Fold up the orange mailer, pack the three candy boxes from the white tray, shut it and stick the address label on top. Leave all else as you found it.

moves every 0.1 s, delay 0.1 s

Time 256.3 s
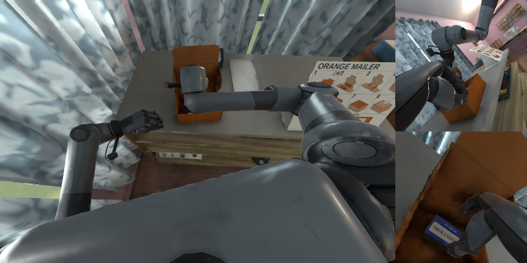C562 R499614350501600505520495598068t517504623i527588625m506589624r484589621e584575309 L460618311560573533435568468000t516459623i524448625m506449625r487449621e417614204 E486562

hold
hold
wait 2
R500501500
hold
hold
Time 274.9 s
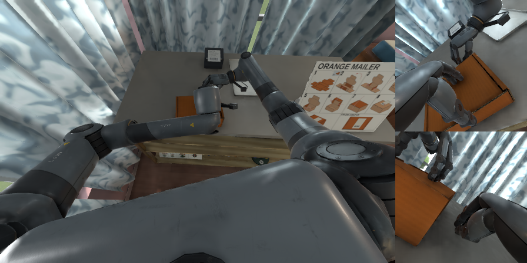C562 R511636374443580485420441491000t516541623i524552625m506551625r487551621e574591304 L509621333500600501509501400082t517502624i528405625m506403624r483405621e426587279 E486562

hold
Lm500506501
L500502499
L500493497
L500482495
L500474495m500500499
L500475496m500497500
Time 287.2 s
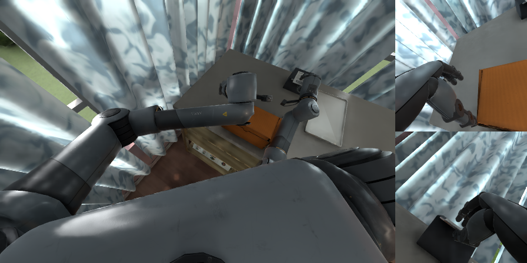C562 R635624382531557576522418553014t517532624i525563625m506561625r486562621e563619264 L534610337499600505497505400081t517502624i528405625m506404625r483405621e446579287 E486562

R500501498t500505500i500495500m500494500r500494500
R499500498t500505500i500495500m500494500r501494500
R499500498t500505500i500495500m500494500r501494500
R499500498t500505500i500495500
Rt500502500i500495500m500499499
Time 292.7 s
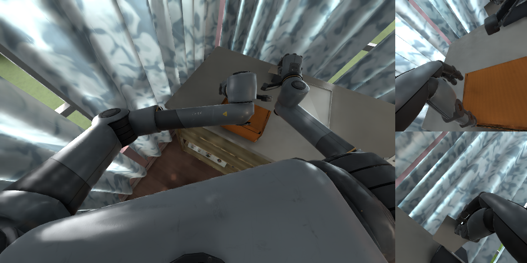C562 R594599379522566572518425564000t517541623i524554624m506553625r487549621e616588247 L534610337499600505497505400081t517502624i528405625m506404625r483405621e446579287 E486562

B473502429
L499500500 B471502427
R500499498 B472502429
R500499498 B474502433
B477501441
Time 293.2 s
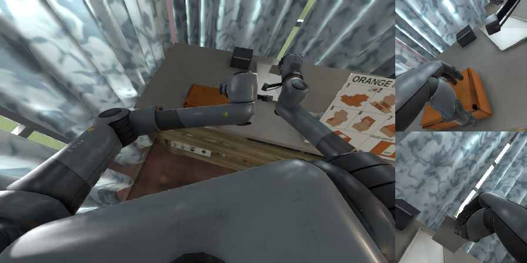C562 R594599379521566572518425564000t517541623i524554624m506553625r487549621e615588247 L534610337499600505497505400081t517502624i528405625m506404625r483405621e446579287 E486562

B481501454
R497500502 B486501467
B492500481
L498501501
R498501502 L497501502
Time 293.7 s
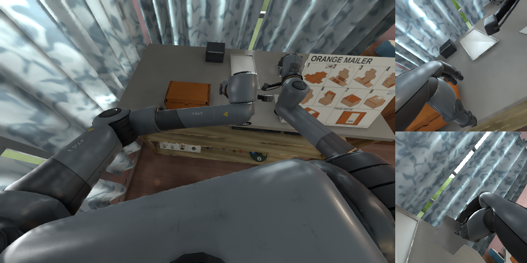C562 R594598379521566572518425564000t517541623i524554624m506553625r487549621e615588247 L534610337499600506497506400081t517502624i528405625m506404625r483405621e446579287 E486562

hold
hold
R500499499
hold
L500500500
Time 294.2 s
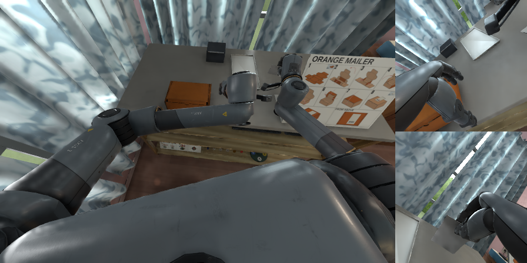C562 R593599379521566572518425564000t517541623i524554624m506553625r487549621e615588247 L533610337499600505497505400081t517502624i528405625m506404625r483405621e446579287 E486562

hold
hold
hold
L494495502500504500500t500497500i500503500m500505500r500505500
L486489504500508500500
L477485507501512499500i500504500
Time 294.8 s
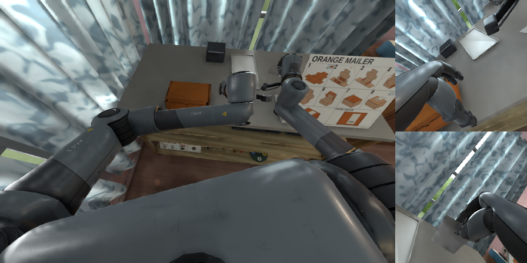C562 R593599379521566572518425564000t517541623i524554624m506553625r487549621e615588247 L532609338499600505493505400078t517500624i528406625m506407625r483407621e442579287 E486562

L472483508501516499500t500497500i500504500m500505500r500505500
L470484509501518499500m500505500r500505500
L470486510500518499500t500497500i500504500m500505500r500505500
L469490510500517499500i500503500m500505500r500505500
L469492509501517499500t500498500i500504500m500505500r500505500
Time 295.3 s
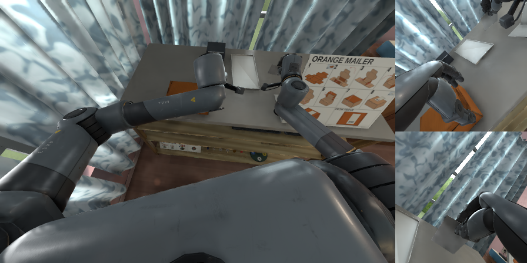C562 R594599379521566572518425564000t517541623i524554624m506553625r487549621e615588247 L517601342503600507463507407067t517496624i527411625m506414625r484414621e422576284 E486562

L470495509501518499500t500498500i500504500m500505500r500505500
L470496510500518499500t500498500i500504500m500505500r500505500
Rt502505499 L470499509500517498500t500498500i500504500m500505500r500505500e471490488
L470501510501517498500t500497500i500504500m500505500r500505500
L469503510501518499500i500504500m500506500r500505500
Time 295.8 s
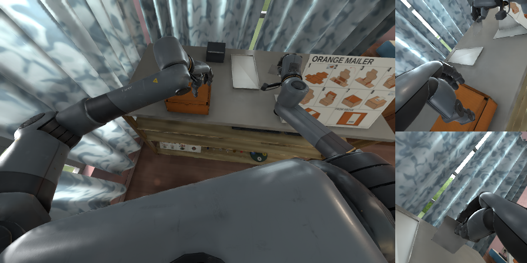C562 R594599379521566572518425564000t517540623i524554624m506553625r487549621e615588247 L501599347507599507436510424058t517494624i527417625m506421625r485421621e406572277 E486562

L469505510501518499500t500497500i500505500m500506500r500505500
L470508509501518499500t500497500i500505500m500506500r500505500
L470511509501517499500t500496500i500505500m500506500r500505500
L470514510501517499500i499506500m500506500r500505500
R498500499 L471517510501517500500t500496500i499506500m500506500r500505500
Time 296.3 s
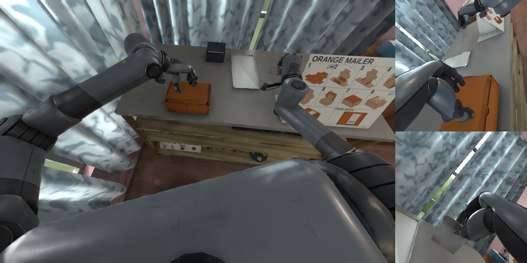C562 R594599379521566572518425564000t517540624i524554624m506553625r487549621e615588247 L485603352512599506415513449046t517489624i526424625m506430625r485429621e399570272 E486562

R489500497500498500500t500506498 L478514507500514500500t500495500i499506500m500506500r500505500
R478500495500497500500 L487511504500509500500t500494500i499506500m500506500r500505500
R465498493499495501500e498502504 L492511502501505500500t500493500i499506500m500506500r500505500
R454496491499494501500e498502507 L495514501500503500500t500493500i499506500m500506500r500505500
R449495490500494501500e497504510 L496516501t500493500i499507500m500506500r500505500
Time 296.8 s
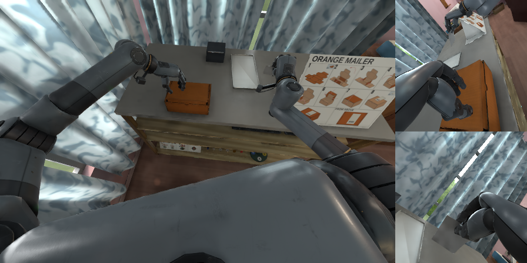C562 R582598377517567572515426565000t517540623i524554624m506553625r487549621e614590248 L476610355513599505407514466029t517482624i525433625m506439625r486436621e399572272 E486562

R448494491500494501500e494507513 L499516500t500493500i499507500m500506500r500505500
R449494492499494501500e492509516 L500515500t500493499i499507499m500506499r500505500
R449494491499494500500e490510518 L500514500t500493499i499507499m500505499r500506500
R449495491500494500500e488511519 L500513500t500493500i499506500r500506500
R449496491500494501500e486513520 L500509500i500505500m500502500r500505500
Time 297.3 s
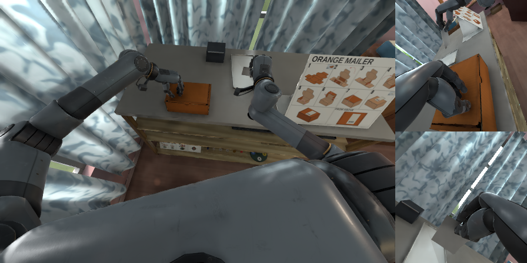C562 R557596372509567573510426567000t517540623i524554624m506553625r487549621e611594255 L475618355513599504407514467012t517473624i524443625m506447624r487443621e400574272 E486562

R449497491500494501500e483514521 L499499501t500495500i500504500
R449497491500494500500e480514521 L498490504t500493500
R449499491500494500500e477514521 L496483511t500493500i500502500
R449501491500493500500e475515520 L494483517t500494500
R448503492500493500500e473514520 L492486523t500494500
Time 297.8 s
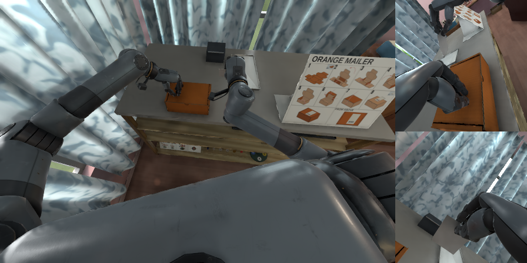C562 R526594366501567574502426567000t517540623i524554624m506553625r487549621e598603268 L474615358513599504407514467000t517463624i524448625m506449624r487448621e402572274 E486562

R448503494500494500500e471513520 L492491527t500494499i500503499m500501500
R449505495500494500500e469511520 L492492529t502483493i499510496m500505498
R450506496500494500500 L492492529t503476489i499514493m500507496
R459504498500495499500 L494493523t502481492i499512495m500505497
R471503500 L496495516t502486494i499509496m500503498
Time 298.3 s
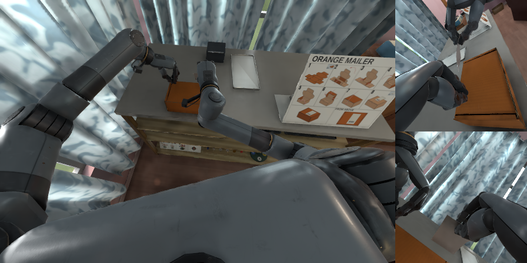C562 R498596363493567574494426566000t517540623i524554624m506553625r487549621e582609278 L470610372514599504407514467000t516457623i524449625m506451624r487448621e412567283 E486562

R485501500500498500500 L498498508501500501500t501495498i500504499m500501500
Lt500500499i500501499m500499500
Lt500500499
Li500501499
hold
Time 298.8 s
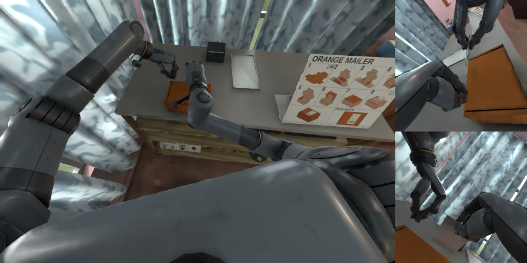C562 R493597363492567574492426566000t517540623i524554624m506553625r487549621e579609279 L469609376513599505407514467000t516459622i524448624m506450624r487448621e413566284 E486562

hold
R500501500 Li500502500
R499501500
hold
R500500500 Li500502499
hold
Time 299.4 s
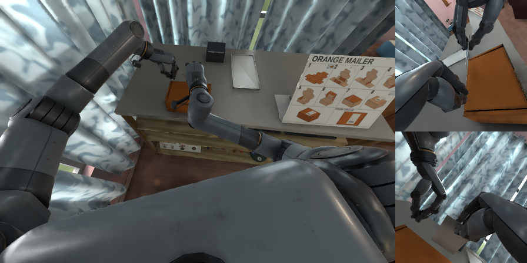C562 R493597363492567574492426566000t517540623i524554624m506553625r487549621e579609279 L469610375513599505407514467000t516459622i524448625m506450624r487448621e413566284 E486562

hold
R500504501
R501508501 Lt501498500
R501512498
R500515495500499500500 L501500500
R499515491e506500494 L507501499
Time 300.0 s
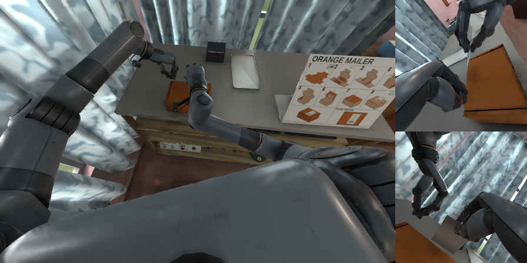C562 R493601363492567574492426566000t517540623i524554624m506553625r487549621e580610277 L469610375513599505407514467000t517459623i524448625m506450624r487448621e413566284 E486562

R499513488 L514502499i500502499
R499513487 L522504498
R499515488 L528506497m500501500
R499516489 L531506497
R499517491 L531506497
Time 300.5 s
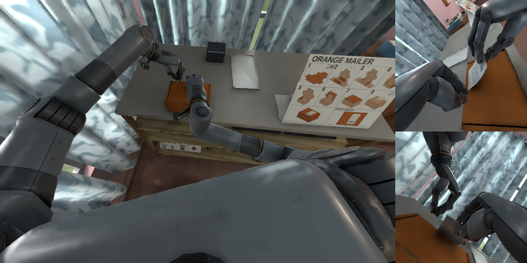C562 R492609357491567574492426566000t517540623i524554624m506553625r487549621e582611272 L479612375513599504407514467000t517459623i524448624m506450624r487448621e418568286 E486562

R499518493 L527507498500499500500
R499517495 L522509498e509501503
R500514497 L517510498t500497499
R500510499 L513510499i500503499
R500506499 L509509499
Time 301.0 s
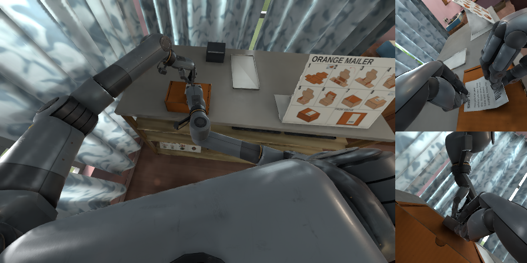C562 R492617354491567574492426566000t517540623i524554624m506553625r487549621e582612270 L492616374513599504407513466000t517459623i524448624m506450624r487448621e423569287 E486562

L506507499t501497500
hold
hold
hold
Lt500498499
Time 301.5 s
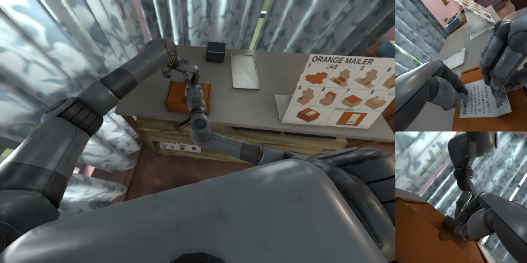C562 R492619353491567574492426566000t517540623i524554624m506553625r487549621e582612269 L494619374513599504407513466000t517459623i524448624m506450624r487448621e424570287 E486562

L500501500
L500504500
L500508500
L500509500
L500510500t501492497i499506498m500502499
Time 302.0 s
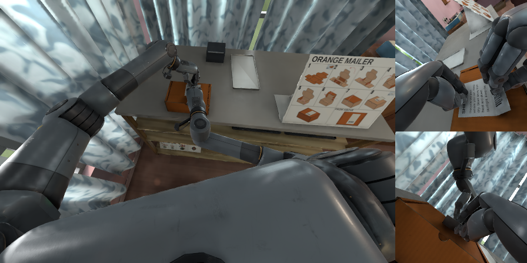C562 R492619354491567574492426566000t517540624i524554624m506552625r487549621e582612270 L494620374513599505407514466000t517459623i524448624m506450624r487448621e425571287 E486562

Lt503478490i499514494m500506497
L500509499t505466480i498522489m500510494
L501508497t506466479i498522488m500510494
L501507493t506468480
L499507489
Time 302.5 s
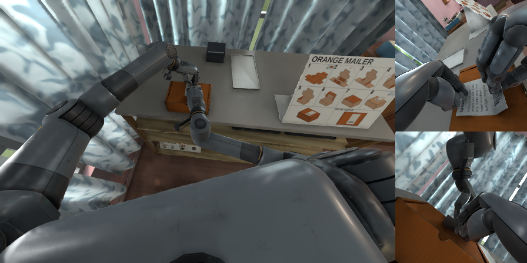C562 R492619354491567574492426566000t516540624i524554624m506552625r487550621e582612269 L494621373513599505407514466000t515454621i524450624m506451623r487448621e423572286 E486562

L498507487
L498507489t507470482
L499507491
R499499500 L498507494t507469482
Ri500497499m500498499 Li498522489
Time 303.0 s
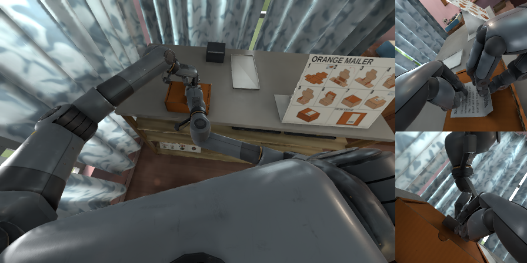C562 R492619354491567574492426566000t516540624i524554624m506552625r487550621e582612269 L494621369513599505407514466000t515454621i524449624m506450623r487448621e419573284 E486562

hold
Lt505475486i499518491m500508496
Rt501505498m500499499 Lt504482491i499513494m500506498
R499498501t500502500i500499500m500499500 L499508498t502490494i499509496m500503499
R499497502t500499500i500501500m500501500r500501500 Lt501497498i500504499m500500501
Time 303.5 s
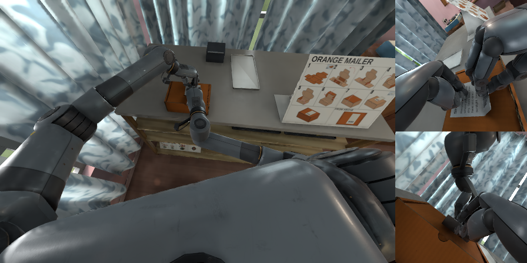C562 R492618354491567574492426566000t516539624i524554624m506552625r487550621e582612270 L493621369513599506407514466000t515455621i524449624m506450624r487448621e419574284 E486562

R499496502t500499500i500502500m500502500r500502500 Lt502495497i500505498m500501500
R500497502t501499500i500502500m500503500r500503500 Lt504479490i499514493m500506497
R500497503t501499499i500503500m500503500r500503500 L500509499t506467481i498521488m500510495
R500496503t501496499i501506500m500507500r499507500
R500497502t501491499i501510500m500511500r499511500
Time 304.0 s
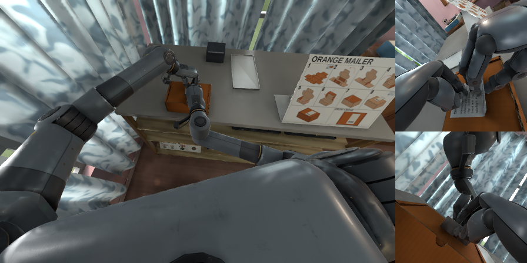C562 R492617355491567574492426566007t516533624i524558624m506556625r487554621e582612271 L494621369513599506407514466000t515454620i524450624m506450623r487448621e419574284 E486562

R500498501t501492499i501508501r499512500 Lt507470482i498521489m500510495
R500498500t501494499m500506500 Li498522489
R500498499t501497499i500501500
R500498499t501500499 Lt507470482
R500498498t501502499 Lt506473484i498519489m500509495
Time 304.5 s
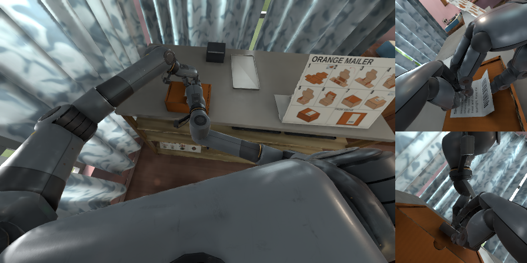C562 R492616355491567574492426566026t517522623i525565625m506565625r486565621e582612271 L494621369513599505407514466000t515453620i524450624m506450624r487448621e419574284 E486562

Rt501504499 Lt504479489i499515493m500506497
R500498497t500505499 Lt503487493i499510496m500503499
Rt500506499 Lt502494496i500505498m500501500
R500498498t500507499 Lt500502499i500501500m500499501
R500498498t500507499 Lt500505500i500498501m500497502
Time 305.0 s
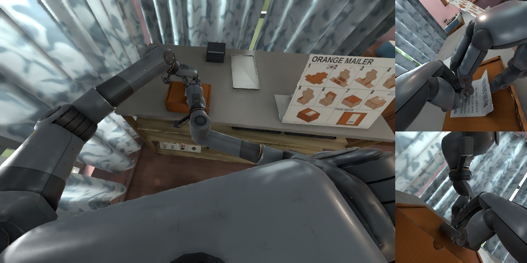C562 R492615355491567574492425566024t517525623i525565624m506565625r486566621e582612271 L494621369513599505407514466000t515456620i524450624m506450624r487448621e419574284 E486562

R500498498
R500498498t500506499
Lt501494498i500501499m500499501
Rt500506500 Lt503479492i499510495m500504499
Lt506467483i499518490m500508496
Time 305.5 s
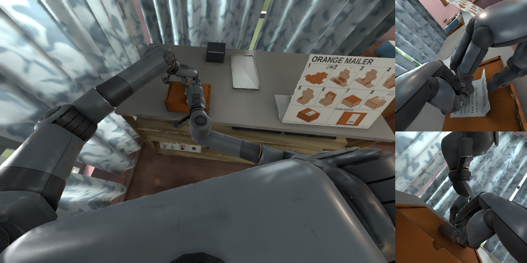C562 R492615355491567574492425566021t517528623i525565624m506565625r486566621e582612270 L494621369513599505407514466000t515457620i524450624m506450623r487448621e419574284 E486562

Lt506467482i498520489m500509495
Rt500503499
Rt500500499
Rt500497500 Lt507471483i498521489m500510495
Rt500496501 Lt507471483
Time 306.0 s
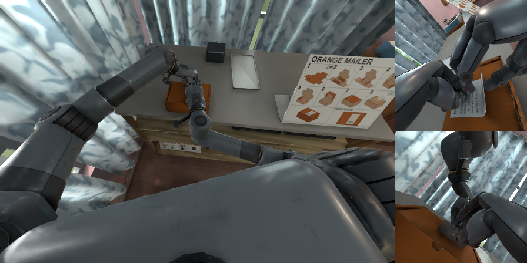C562 R492615354491567574492425566018t517531623i525565624m506565625r486566621e582612271 L494621369513599506407514466000t515453620i524450624m506450624r487448621e419574284 E486562

Li498520489
Lt505477487i499516491m500508496
R500502502 Lt504484491i499512494m500505498
Lt502492495i499507497m500503499
Lt501499499i500503500m500500501
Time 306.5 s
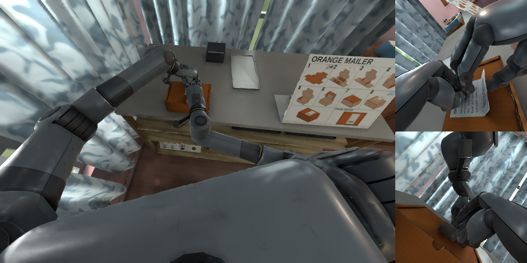C562 R492615355491567574492426566021t517528624i525565624m506565625r486566621e582612271 L494621369513599506407514466000t515454620i524449624m506449624r487448621e419574284 E486562

Lt500506501i500498501m500498502
Lt500505501i500498501m500497502
R500500499e502499502
R501500495 Lm500497502
R502499490 Lt499502500i500497501
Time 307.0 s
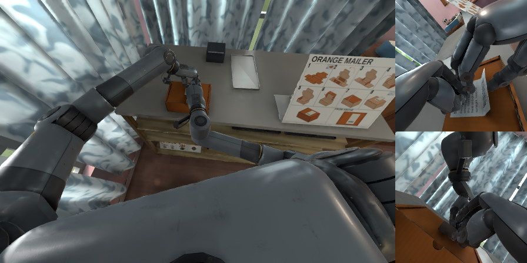C562 R492614353491567574492426566021t517528624i525565624m506565625r486566621e583612271 L494621369513599506407514466000t515458620i524450625m506449624r487448621e419574284 E486562

R504499486
R511497483
R524495483
R535492484e535485482
R540491485e540478481 Li500498501
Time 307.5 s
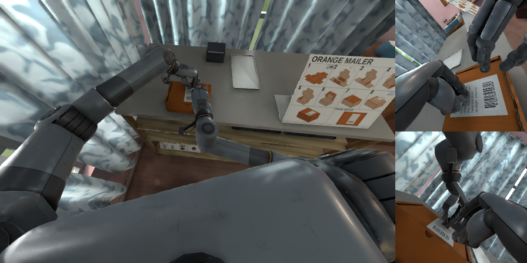C562 R502612344491567574492426566021t517528624i525565624m506565625r486566621e593609263 L494620369513599506407514466000t514460620i524450625m506449624r487448621e419574284 E486562

R537492488e536477482
R528494491
R517497495 Lm500498502
R507499499
R502500501
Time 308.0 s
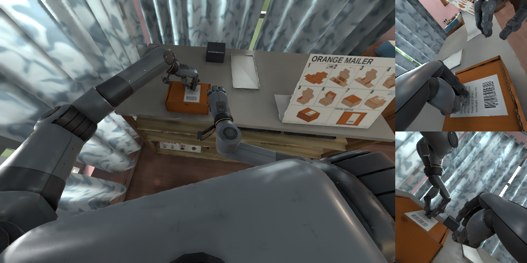C562 R514609340491567574492426566021t517528624i525565624m506565625r486566621e605600257 L494620369513599506407514466000t514460620i524450625m506449624r487448621e419574284 E486562

hold
Li500498500
L499506498t500499500i500499500
L498502496498501500500
L498501493
L498503492t499500501
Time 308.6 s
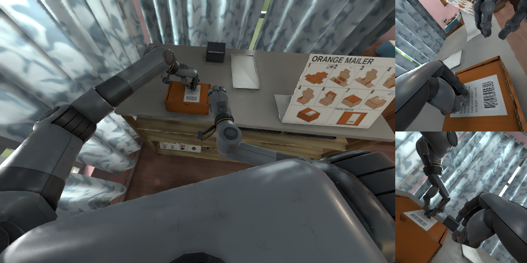C562 R515609340491567574492426566021t517528624i525565624m506565625r486566621e605600256 L493620367513599505407514467000t514459620i524449625m506449625r487448621e418574283 E486562

L499504490t499500501m500499501
L499504488i500501500
L498505486t500499500
L497505485m500500501
L498505484t499499500
